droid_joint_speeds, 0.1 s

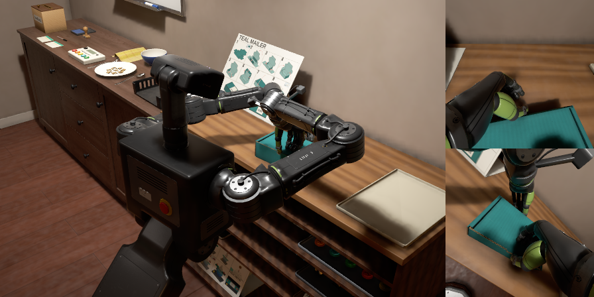R joints 105 23 -92 105 71 -87 86, 486 -28 78, -6 0 -100, 100 -5 -6, 31, tips 15 24 124, 21 70 125, 4 70 124, -12 67 121, -27 69 109. L joints 84 15 -73 62 77 -62 65, 642 -24 45, -17 -59 -79, -96 -7 26, 23, tips 14 -26 125, 21 -63 126, 4 -64 126, -13 -65 122, -27 -67 109. Torso joints 313. Base. Camera -675 -811 878, 64 59 -50, 68 -74 -1

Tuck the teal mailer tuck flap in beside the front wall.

[0.00, 0.00, 0.00, -0.01, 0.00, 0.00, -0.01, 0.67, 0.000, 0.000, 0.000, 0.000, 0.000, 0.000, 0.000, 0.000, 0.000, 0.000, 0.000, 0.000, 0.000, 0.000, 0.000, 0.00, -0.01, 0.00, -0.02, 0.00, 0.00, -0.01, 0.79, -0.002, -0.022, 0.003, 0.000, 0.000, 0.000, 0.000, 0.000, 0.000, 0.000, 0.000, 0.000, 0.000, 0.000, 0.000, 0.000, 0.000, 0.000, 0.00]
